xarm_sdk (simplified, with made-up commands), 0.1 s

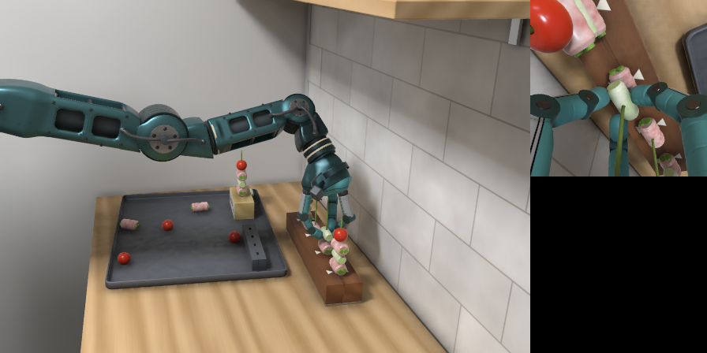R 726 -17 94, 10 0 -100, -49 87 -5, 23, tips 0 -18 151, 18 11 152, -17 10 152. Base. Camera 355 -980 587, 22 91 -35, 97 -24 1
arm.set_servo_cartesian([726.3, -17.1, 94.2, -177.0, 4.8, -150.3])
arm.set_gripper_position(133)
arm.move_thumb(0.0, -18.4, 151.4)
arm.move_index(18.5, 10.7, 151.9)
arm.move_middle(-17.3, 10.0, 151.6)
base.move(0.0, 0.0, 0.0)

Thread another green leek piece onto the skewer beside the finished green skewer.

arm.set_servo_cartesian([726.2, -17.2, 87.9, -176.9, 4.9, -150.3])
arm.set_gripper_position(114)
arm.move_thumb(0.0, -18.8, 151.4)
arm.move_index(16.5, 9.7, 151.4)
arm.move_middle(-15.8, 10.5, 151.6)
